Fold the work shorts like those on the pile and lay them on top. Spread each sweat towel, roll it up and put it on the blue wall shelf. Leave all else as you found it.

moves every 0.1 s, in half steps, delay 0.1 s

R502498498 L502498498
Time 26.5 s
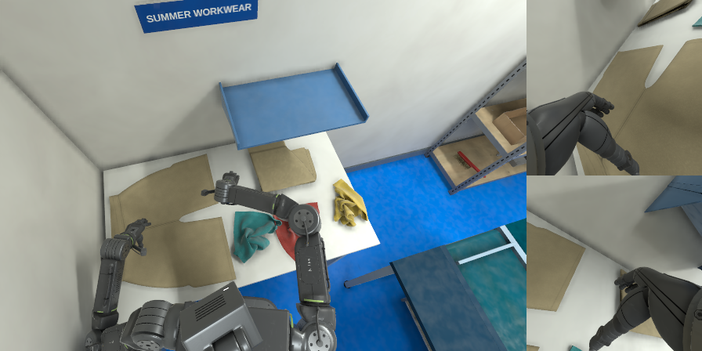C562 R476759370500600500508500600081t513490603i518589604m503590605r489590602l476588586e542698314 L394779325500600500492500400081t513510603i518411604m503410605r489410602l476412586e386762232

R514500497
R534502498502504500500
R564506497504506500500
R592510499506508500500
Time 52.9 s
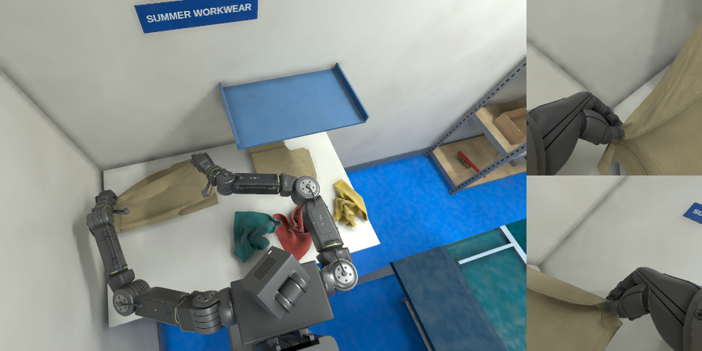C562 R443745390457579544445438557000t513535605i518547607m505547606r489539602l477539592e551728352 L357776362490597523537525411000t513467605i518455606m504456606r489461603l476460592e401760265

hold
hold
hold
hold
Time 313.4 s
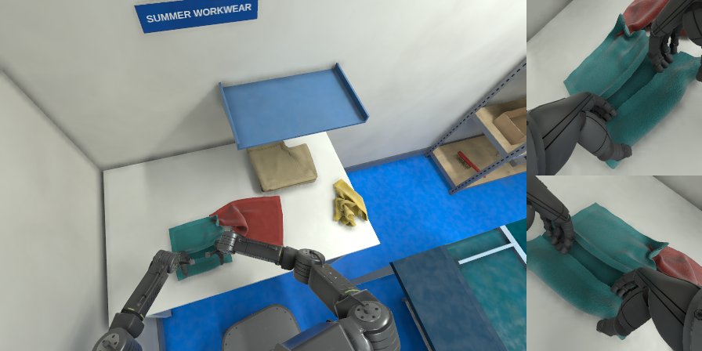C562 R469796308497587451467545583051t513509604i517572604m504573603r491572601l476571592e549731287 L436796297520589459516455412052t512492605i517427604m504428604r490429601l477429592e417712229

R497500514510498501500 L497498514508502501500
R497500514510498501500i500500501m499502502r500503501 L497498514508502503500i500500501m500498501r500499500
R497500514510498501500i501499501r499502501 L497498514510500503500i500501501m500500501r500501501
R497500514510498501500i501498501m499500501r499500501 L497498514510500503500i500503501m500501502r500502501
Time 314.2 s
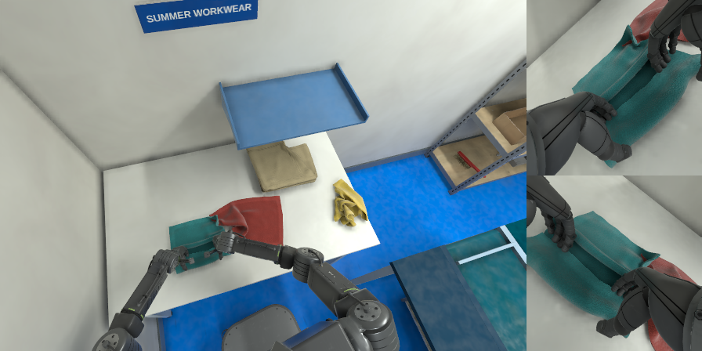C562 R467796313497592462465535587051t512508605i517571605m503572606r490573602l476572592e548730288 L434796303517593468517466408050t512492605i517429605m503428605r489429602l477428592e417713229

R499500510510498501500i500499500m500499500r500498500 L499500510508500503500
R500500506 L500500506506500502500m500501500
hold
Rr500499500
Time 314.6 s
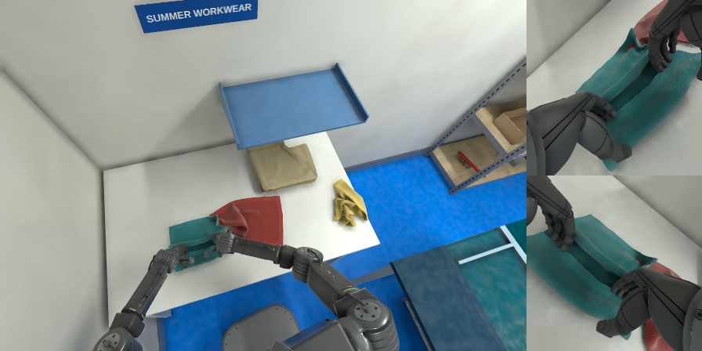C562 R467796315497594466464530588049t512508605i517570606m503570606r490571602l476572592e548730288 L434796305516595473517470406049t512492605i517430605m503430605r489430602l477428592e417713229

hold
hold
R504502496504498500500 L504504494504502504500
R505504492506498500500 L505508486509504507500
R507508483510496499500 L508508473509506509500
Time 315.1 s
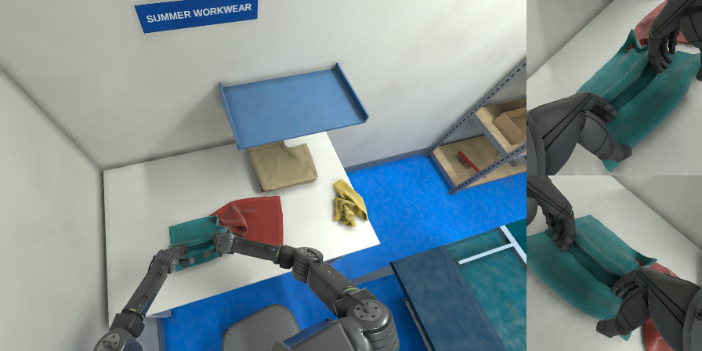C562 R467797315497595467463529588049t512508605i517570606m503570606r490570602l476572592e548730287 L434797305515595474517472406049t512492605i517430605m503430605r489430602l477428592e417713228

R510508473512496499500m500500499 L512506465509506507500
R511506463510496499500 L515504459506504506500
R515506455508496499500 L515504455506502504500m501500500
R516504451506496500500 L517502453
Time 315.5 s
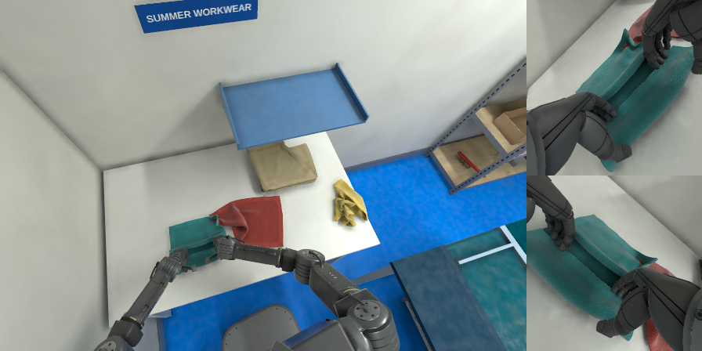C562 R468798311498596473461524589049t512508605i517570606m503570605r490570602l476572592e551733285 L435798299510597478515477404049t512492605i517430605m503430605r489430602l477428592e414714222

R518504451 L517504453504502502500e485498465
R518504449504498500500m500500501 L515502453i501500500
R518504449504498502500e523512488 L515502453504502502500
R518504449504496502500 L517502453
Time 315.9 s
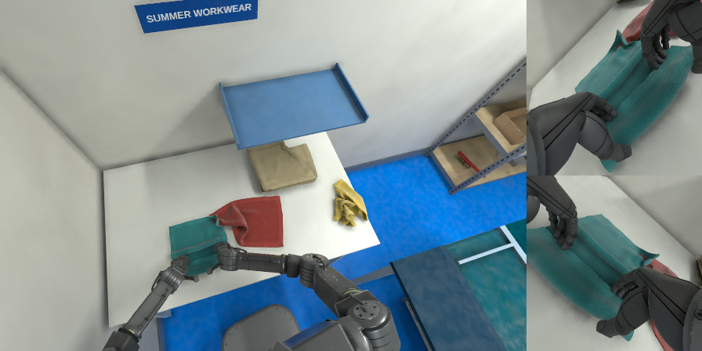C562 R470798304499597477460521589049t512508605i517570606m503570605r490570602l476572592e555736283 L437798292509598481515480403049t512491605i518430605m504430605r489430602l477428592e412714215

R516504449 L515502453
R515504455502498500500i501500500 L515502459502502500500m499500500
R514502465502498500500i501500499 L510502467
R510502477 Li499500500
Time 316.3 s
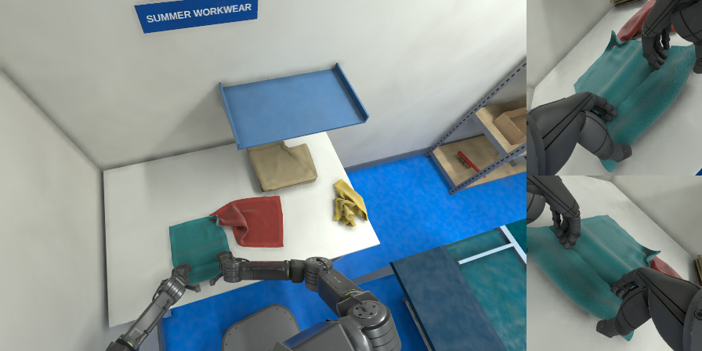C562 R472798296498598479458518589049t512508605i518570606m503570605r490570602l476572592e559737281 L439798285508598483514482403049t512491605i518430605m503430605r489430602l477428592e411714210

Rr499500500 L503502490500500500500
Ri500499500 L504502496
R502502498
Rm500499501
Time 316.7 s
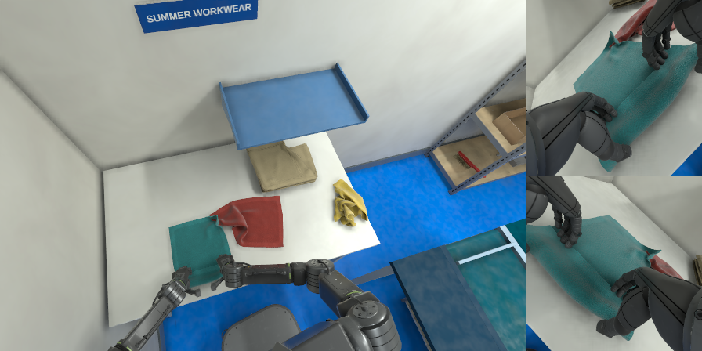C562 R473798294498598480458518589049t512508605i518570605m503570605r489570602l476572592e559738280 L440798283508598484514483403049t512491605i517430605m503430605r489430602l477428592e411714209

Li500501500
R504498500t500504500i499496501m500496500r501496500l501496500 L502498498500498500500t500496500i500505500m500504500r500504500l500503500
R506492500500504498500 L500490498500496500500i500502500m500501500r500506500l500506500
R510486495502506498500t500504500l500497500 L497484492500494500500t500499500i500502500m500502500r500502500l500500499
R517482489504506498500t500504500i500497500m500498500r500494500l500494500 L495482482502494502500t500498500i500501500r500504500l500503499
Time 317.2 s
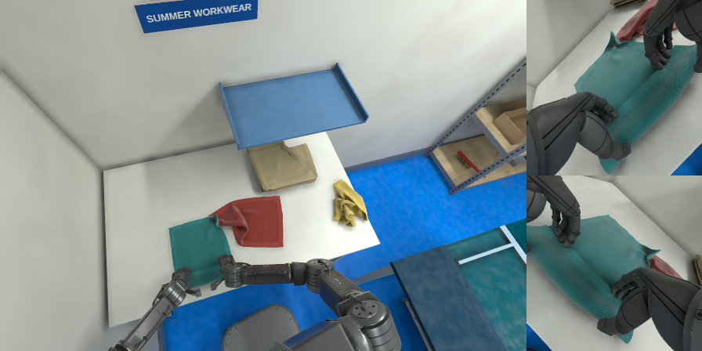C562 R474797294499598480459518590042t513512605i517566606m503566605r490567602l477568592e560738280 L439797283508598484516483403044t512489605i517432605m503432605r489434602l477432592e410713208

R523484482506504500500t500501500i500499500m500499500r500499500l500500501 L494484472504496502500t501494500i500504500m500502500r500504500l500504500
R522490478508502503500r500501500l500501500 L496490468508498501500t500499500i500501500m501500500r500502500l500503500
R519500479512502505500 L500498472512500501500t500494499i500504500m500502500r500503500l500504500
R513508483515500507500 L503506480516500503500t500502500i500499500m500501500r500497500l500497500
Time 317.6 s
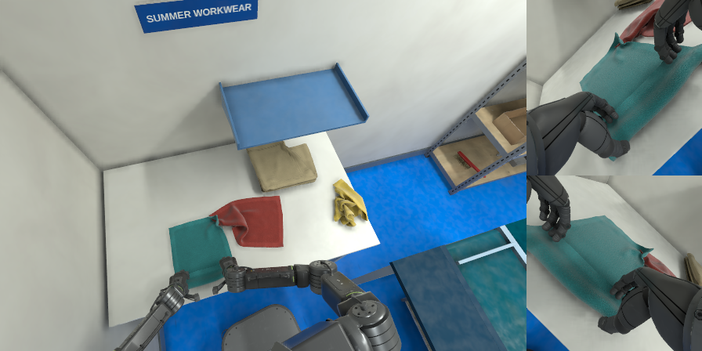C562 R477795291497599485461513591039t513513605i517565606m503565605r490566602l477567592e563739279 L438795279508599488518487402038t513485604i517435605m503434605r489437602l477436592e409712202

R507514487515500507500 L503512488516500503500t500502500i500499500
R505518492517500507500 L503516492518500505500
R506518496517500507500 L504518494518500505500
R504516494517500507500 L504518494518500505500
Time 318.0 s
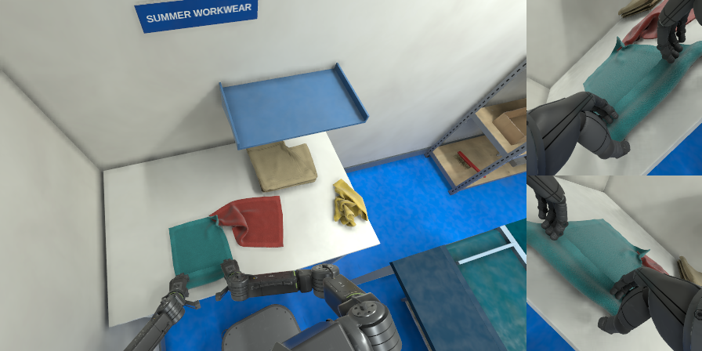C562 R477798290494600494461503592040t513513605i517565606m503565605r490566602l477567592e565740276 L438798278506600498518497402040t513487604i517434605m503434605r489434602l477432592e410715198

R504512496515500507500 L504514494516500503500
R504510496512500505500m500501500 L504510496514500503500
R504508498510500505500i500501500 L502506498510500501500
L502504498
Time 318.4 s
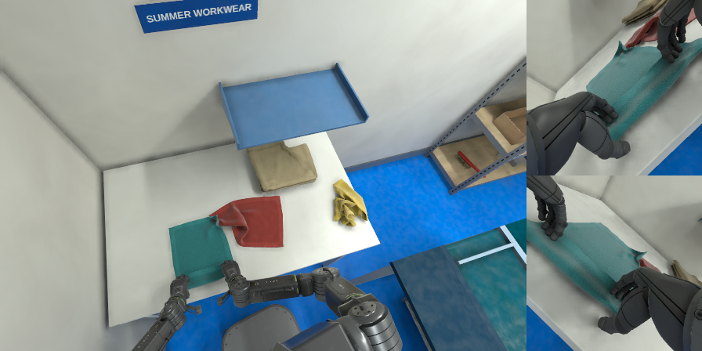C562 R477800290490600502461495592040t513513605i517565606m503565605r490566602l477567592e566741274 L439800277504600507518506402040t513487604i517434605m503434605r489434602l477432592e412717194

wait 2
Li501501500
Ri501501500
Rt500503500i501497500m500498501r500497500l500497500 Lt500497500i500503500m500502500r500503500l500503500
R500502504t500506500i500494500m500496501r500495500l500494500e495496510 L502500504t500495500i500505500m500504500r500505500l500505500
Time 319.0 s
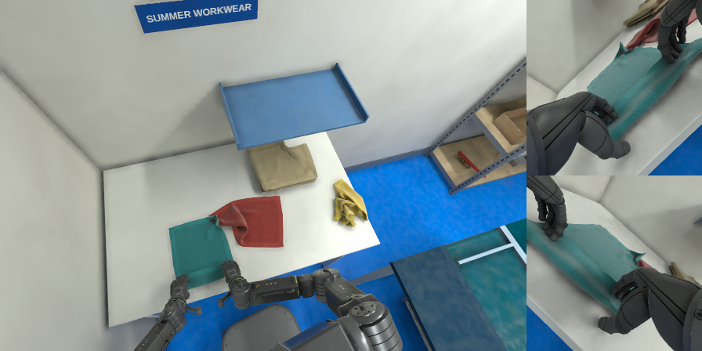C562 R478800290489599503461493592040t513513605i518565606m504565605r490566602l477567592e566742274 L439800277504600508518507402040t513487604i518435605m503435605r489434602l477432592e413718194

R499502508m500495501r500495500e493496513 L501500508t500495500i500505500m500504500r500505500l500505500
R499502510t500505500i500494500m500495500r500495500l500494500e493496511 L501500510t500495500i500505500m500504500r500506500l500505500
R499502508t500505500i500494500m500495500r500495500l500495500 L501500508t500496500i500505500m500504501r500506500l500505500
R498502506t500505500i500494500m500495500r500495500l500495500 L501500508t500496500i500505500m500504501r500506500l500505500
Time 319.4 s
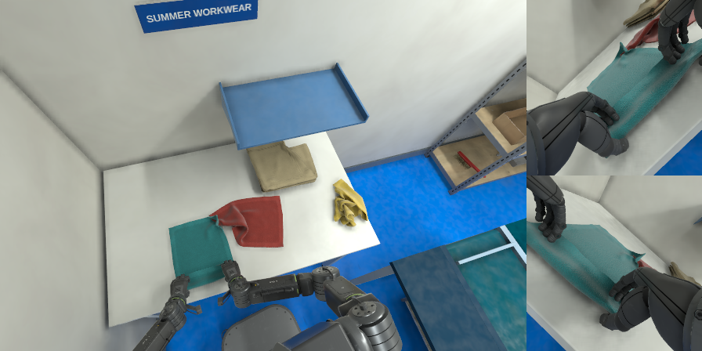C562 R477800291489599503461493592027t513519605i518559606m504559605r490560602l477560592e565741275 L438800279504600508518507402028t513481605i518440605m503440605r489440602l477439592e413718195

R498502506t500505499i500493499m500495500r500495500l500495500 L501500508t500496500i500505500m500504501r500506500l500505500
R500502506t500505499i500493499m500495500r500495500l500495500 L500500506t500496500i500505500m500505500r500506500l500505500
R500500506t500505500i500494500m500496501r500495500l500495500 L500500506t500495500i500505500m500505500r500506500l500505500
R500500506i500495500m500496500r500495500l500495500 L500500506t500495500i500505500m500505500r500506499l500506500
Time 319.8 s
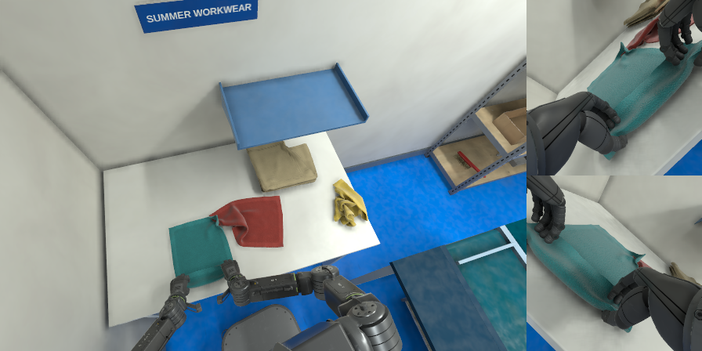C562 R476800292489599503461493592016t513525604i518552605m504553605r490554602l476554592e565741276 L438800280504600508518507402018t513477605i518446605m503446605r489447603l476445592e413718196

R500500506t500504500i500494500m500495500r500495500l501495500 L500500506t500495500i500506500m500505500r500506499l501506500
R500502506t500506500i500493500m500495500r500495500l501495500 L500500504t500494500i500506500m500505500r500506500l501506500
R500502504t500507499i500493499m500495500r500495500l500495500 L500500504t499492500i500507500m500505500r500505500l500506500
Rt500508499i500492498m500495500r500495500l500495500 Lt499496499i500508500m500506500r500505500l500505500
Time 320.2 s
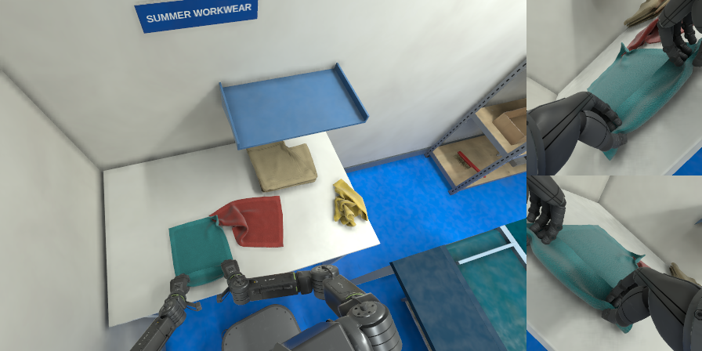C562 R476799293489599503461493592010t513526606i518547606m504549606r490549602l477547592e564740276 L438799281504600508518507402012t513475606i518451606m503450606r489454603l477453592e413718197

Rt500503499i500493498m500494500r500494500l500495500 Li500509498m500507499r500506500l500506500
Rm500494499r500494500l500495500 Li500504498m500508499r500506500l500505500
Ri499495499m500498499r500494499 L502502498m500508498
Rt500510497i499498499m500498498r500495499 Li500499500m500508499
